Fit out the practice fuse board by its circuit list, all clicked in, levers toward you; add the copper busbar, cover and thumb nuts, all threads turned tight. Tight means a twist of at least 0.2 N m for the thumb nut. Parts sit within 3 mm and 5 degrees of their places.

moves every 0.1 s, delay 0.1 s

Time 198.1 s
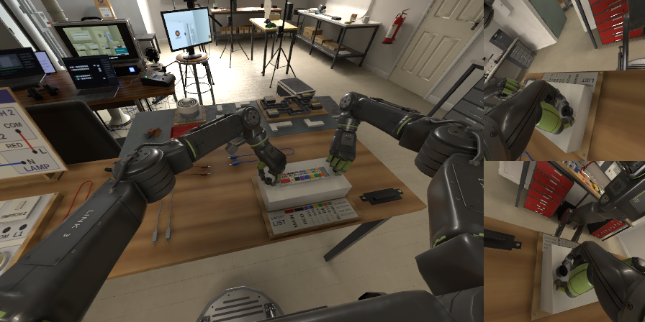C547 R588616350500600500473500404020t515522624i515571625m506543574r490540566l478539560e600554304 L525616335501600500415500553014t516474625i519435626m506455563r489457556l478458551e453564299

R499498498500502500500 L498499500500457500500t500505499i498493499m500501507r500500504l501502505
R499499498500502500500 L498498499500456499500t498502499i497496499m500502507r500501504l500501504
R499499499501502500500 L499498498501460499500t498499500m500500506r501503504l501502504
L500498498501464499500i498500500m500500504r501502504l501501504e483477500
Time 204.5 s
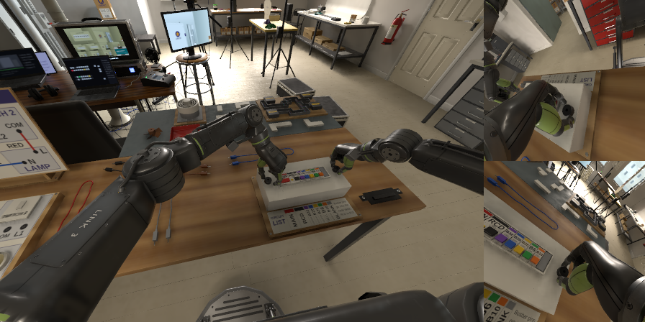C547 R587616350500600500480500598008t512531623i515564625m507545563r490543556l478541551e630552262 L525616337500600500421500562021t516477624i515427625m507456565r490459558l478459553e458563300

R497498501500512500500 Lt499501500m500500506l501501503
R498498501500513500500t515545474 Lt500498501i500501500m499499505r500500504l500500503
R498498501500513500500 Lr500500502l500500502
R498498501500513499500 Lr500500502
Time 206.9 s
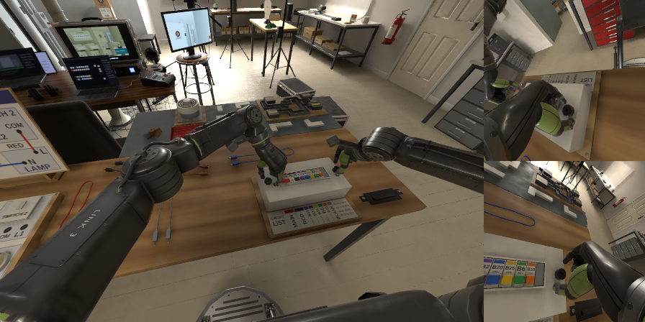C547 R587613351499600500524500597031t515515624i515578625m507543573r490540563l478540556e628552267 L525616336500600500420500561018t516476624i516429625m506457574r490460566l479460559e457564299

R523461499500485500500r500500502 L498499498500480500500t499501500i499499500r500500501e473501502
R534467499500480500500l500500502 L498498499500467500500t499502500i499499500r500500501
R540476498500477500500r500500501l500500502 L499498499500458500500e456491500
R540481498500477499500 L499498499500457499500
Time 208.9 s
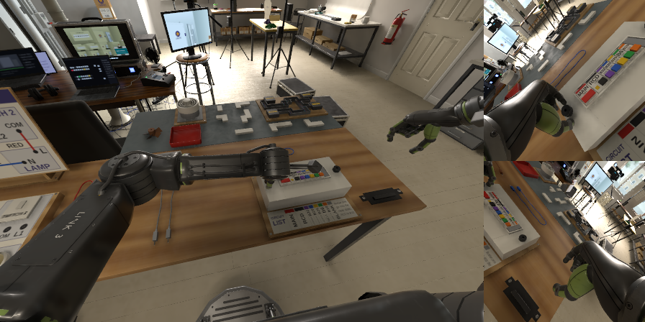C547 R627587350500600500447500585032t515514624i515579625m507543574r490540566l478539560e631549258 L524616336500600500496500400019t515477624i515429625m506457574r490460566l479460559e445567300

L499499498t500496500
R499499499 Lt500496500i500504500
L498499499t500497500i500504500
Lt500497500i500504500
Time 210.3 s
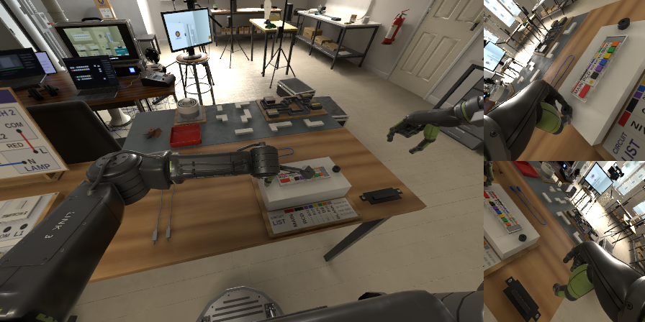C547 R627587351500600500447500585032t515514624i515579625m507543574r490540566l478539560e631549258 L524616336500600500471500404007t515468623i515435625m507457568r490460561l479460555e439566300

L499498500500521500500
L499498500500520500500m500500497r500499498l500499498
L500498500500520500500
L500498500500520499500e494495500
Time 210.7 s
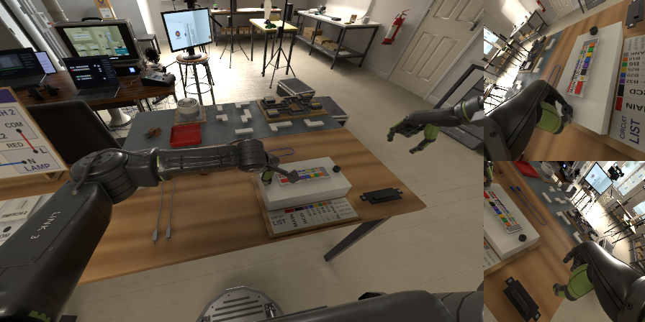C547 R627587351500600500447500585032t515514624i515579625m507543574r490540566l478539560e631549258 L524616336500600500443500418007t517468623i515435625m507457565r490459558l479460553e433565299

L500498500501520499500i509543475m500499499r499499499l500499499
L500498500501521500500
L500498500500521500500
L501498500500520500500t502459477m500499500r500499499
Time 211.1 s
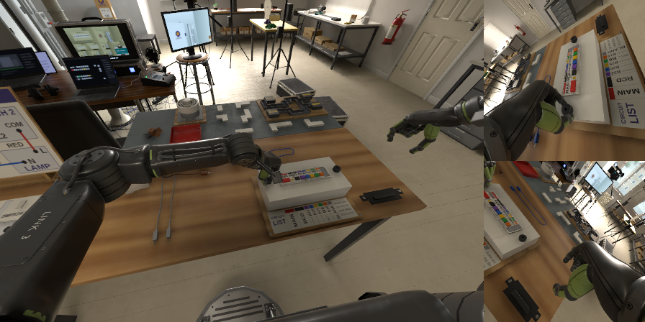C547 R628587351500600500447500585032t515514624i515579625m507543574r490540566l478539560e631549258 L524616337500600501421500438008t519468623i515435625m506456563r490458557l478459552e431564299

L501498500500520499500
L501498499500521499500
L501498499500521500500
L502498499500519500500t498459477i509543474r500499500
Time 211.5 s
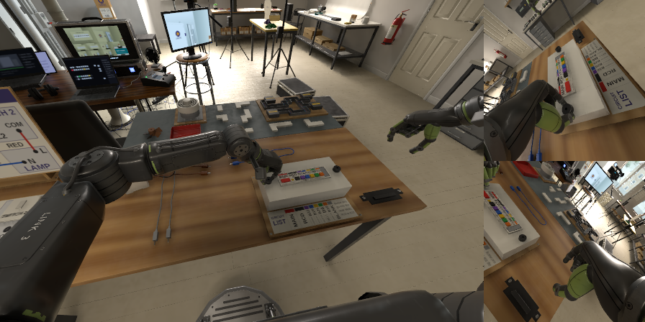C547 R628587351500600500447500585032t515514624i515579625m507543574r490540566l478539560e631549258 L524616337500600500408500461008t521468623i515435624m506455563r490458556l478458551e431565299

L502498498500518500500
L501498498500516500500
L501498498499514500500
L501498498499509500500
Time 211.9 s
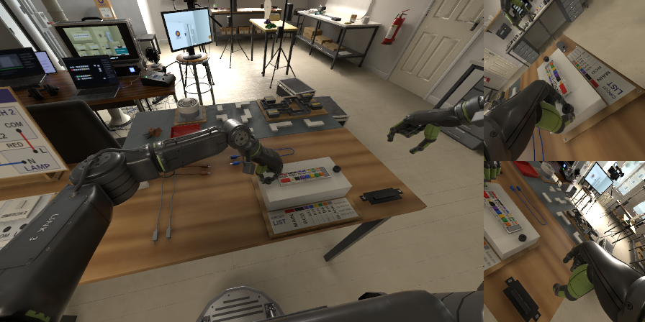C547 R628587350500600500447500585032t515514624i515579625m507543574r490540566l478539560e631549258 L524616337500600501401500489008t522468623i515435624m506455563r490457556l478458551e434567299

Lt496459477
hold
hold
L501498497500502500500t495459477i509544474
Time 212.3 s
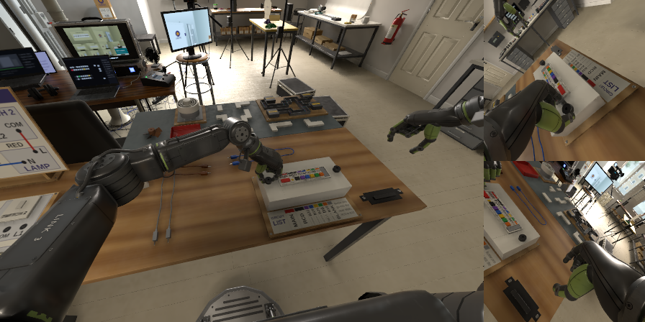C547 R628587350500600500447500585032t515514624i515579625m507543574r490540566l478539560e631549258 L524616337500600500400500496008t522468623i515435624m506455563r490457556l478458551e435567299

L501498497500503500500
L501498497500507500500
L501498497500511500500t494459477i509544473
L501498498500513500500
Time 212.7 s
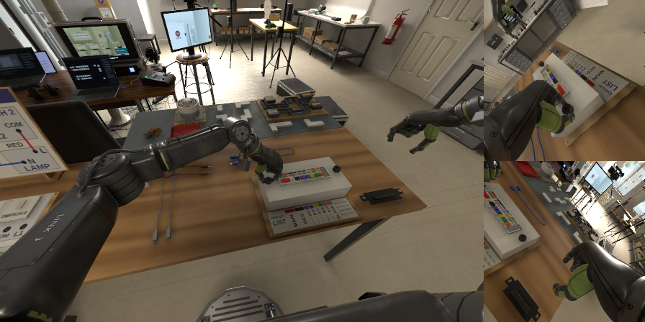C547 R628587350500600500447500585032t515514624i515579625m507543574r490540566l478539560e631549258 L524616337500600500400500501008t521468623i515435624m506455563r490457556l478458551e436568299

L502498498500513500500e514494502
L502498497500513500500e514490503
L501498498499513500500t493459477
L501498498499513500500
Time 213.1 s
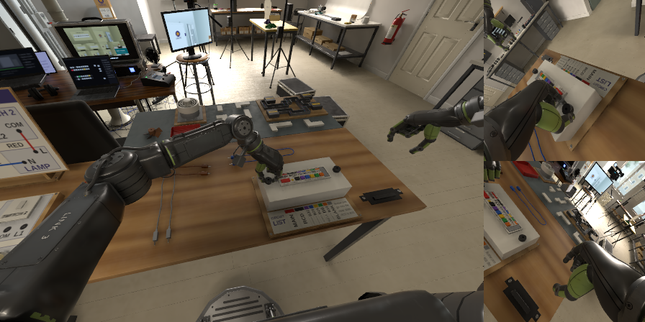C547 R628587350500600500447500585032t515514624i515579625m507543574r490540566l478539560e631549258 L524616337500600501401500516008t521468623i515435624m506455563r490457556l478458551e440566300

L501498497500513500500
L501498497500509500500
L499499499500500500500t491459477
hold
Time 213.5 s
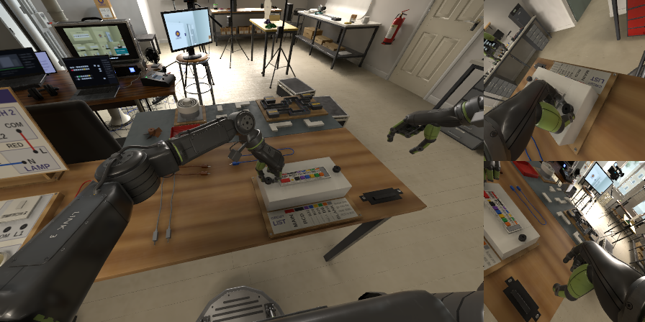C547 R628588350500600500447500585032t515514624i515579625m507543574r490540566l478539560e631549258 L524616337500600500405500533008t521468623i515435624m506455563r490457556l478458551e444566300

Li508545472
hold
hold
L500498499t496463481i508543476
Lt495482494i504521493
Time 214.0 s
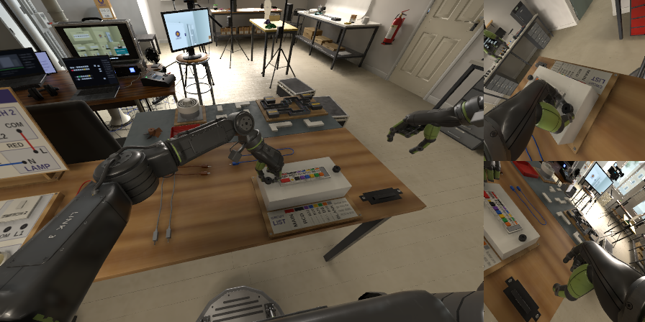C547 R628587351500600500447500585032t515514624i515579625m507543574r490540566l478539560e631549258 L524616337500600500404500530008t520467623i515435624m506455563r490457556l478458551e443566300

L500497498t500501500i500499500
Lt499502500i500497500
L499497498t498503499i499495500
L499498498500500500500t496510500i500492500m500501504r500501502l500501502
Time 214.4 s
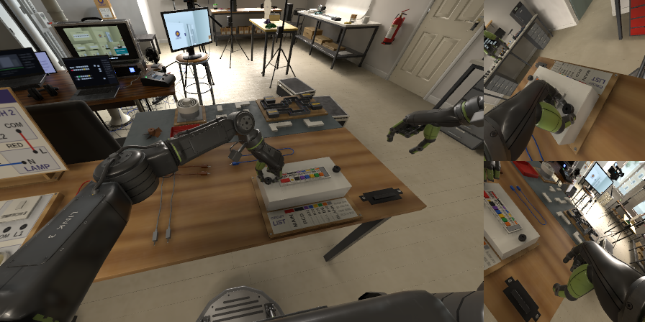C547 R627588350500600500447500585032t515514624i515579625m507543574r490540566l478539560e631549258 L524616337500600500405500530011t522470624i515433625m506455563r490457556l478458551e443566300

Lt494511500m500502507r500502506l500501503
Lt495507501i500498501m500502508r500501504l501503504
Lt497502501m500500506r500503504l501501505
Lm500500504r500502504
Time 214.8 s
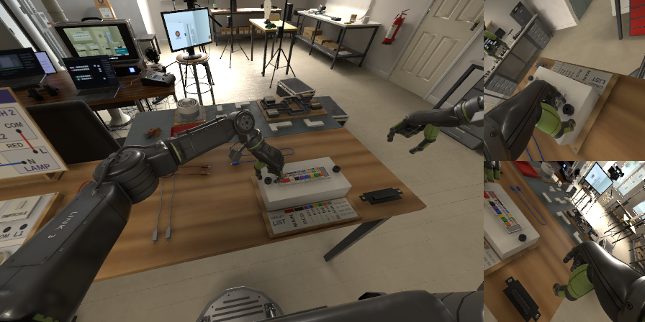C547 R627588350500600500447500585032t515514624i515579625m507543574r490540566l478539560e631549258 L524615337500600500405500530024t516480624i515426625m506457569r490459561l478460554e443566300

L498492498t499505500i500494500e500493501
L498479497500499500500m500500502l500500502e497485502
L492468493500493500500r500499502e483481502
L482462484500485500500t500502500e462477499
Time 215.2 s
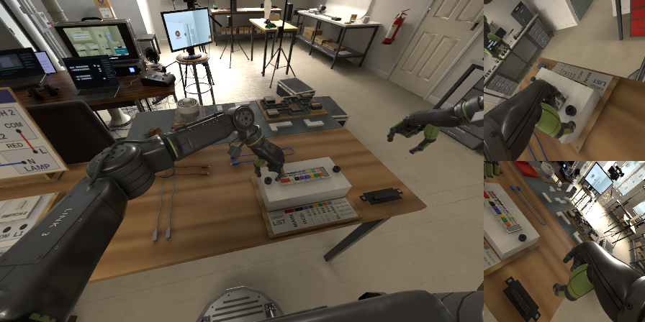C547 R627588350500600500447500585032t515514624i515579625m507543574r490540566l478539560e631550258 L524610336500600500404500528030t515484624i515421626m506457574r490461564l478461559e442563300

L472465475500477500500e447476494
L466474468500472500500
L462482465500469499500
L462484463499467499500
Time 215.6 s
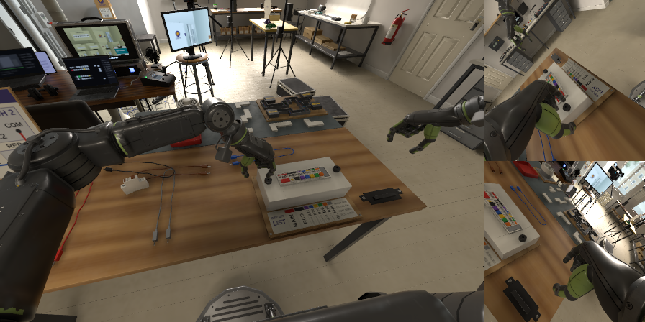C547 R627587350500600500447500585032t515514624i515579625m507543574r490540566l478539560e631549258 L511598326499600501400499493032t515486624i515421626m506457574r490460566l478461559e421553297

L463484462499467499500
L463484462499466499500
L464486464499468500500
L468487469499472500500
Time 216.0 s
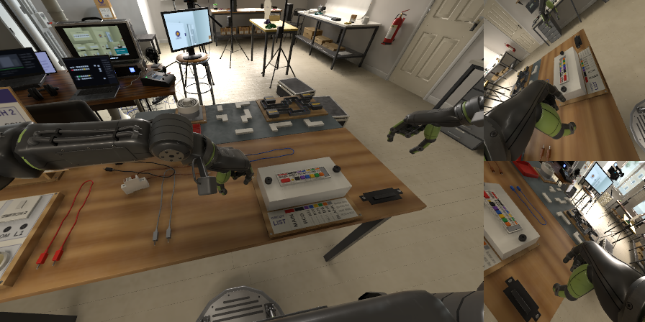C547 R628587351500600500447500585032t515514624i515579625m507543574r490540566l478539560e631549258 L495591311500600501415501447032t515486624i515421626m506457574r490460566l478461559e400542287

L474489475499477500500
L481492482499483500500
L488495488499489501500e496491495
L494498494
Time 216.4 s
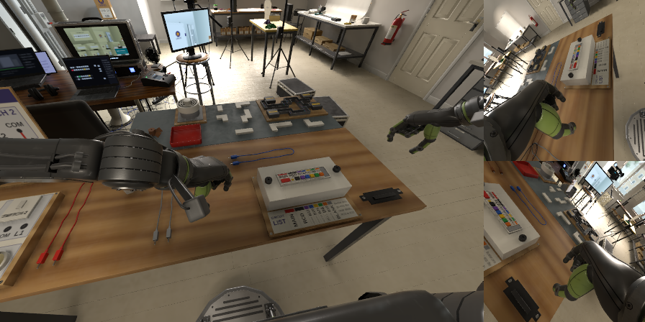C547 R628587351500600500447500585032t515514624i515579625m507543574r490540566l478539560e631549259 L485587302501600501436501423032t515486624i515421626m506457574r490460566l478461559e392538279

L498499497
hold
hold
hold
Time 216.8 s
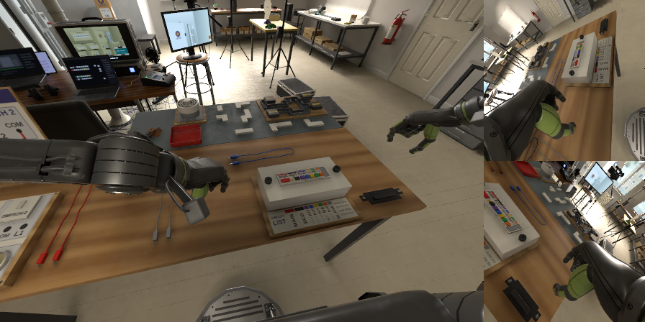C547 R628588351500600500447500585032t515514624i515579625m507543574r490540566l478539560e631549259 L484587301500600500437500422032t515486624i515421626m506457574r490460566l478461559e391536278

hold
hold
hold
hold
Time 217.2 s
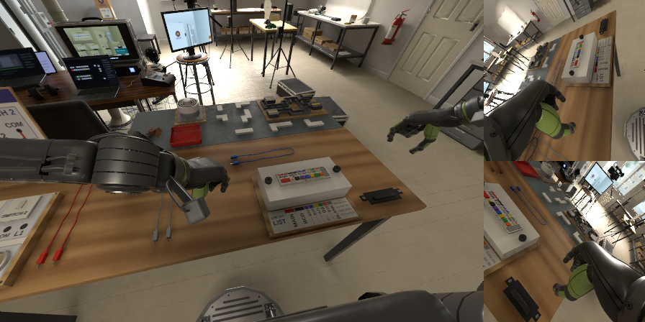C547 R628587351500600500447500585032t515514624i515579625m507543574r490540566l478539560e631549259 L485587301499600500437500422032t515486624i515421626m506457574r490460566l478461559e391536278

hold
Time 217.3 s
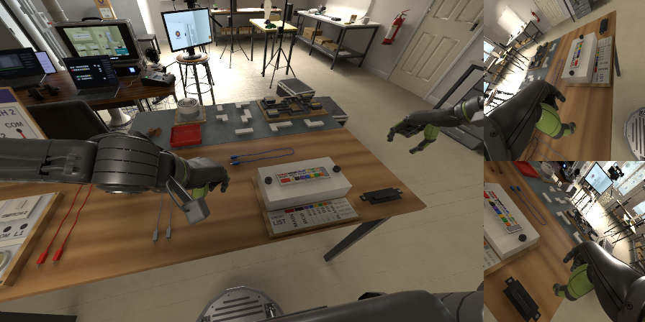C547 R628587351500600500447500585032t515514624i515579625m507543574r490540566l478539560e631549259 L485587301499600500437500422032t515486624i515421626m506457574r490460566l478461559e391536278

hold
hold
hold
hold
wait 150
done
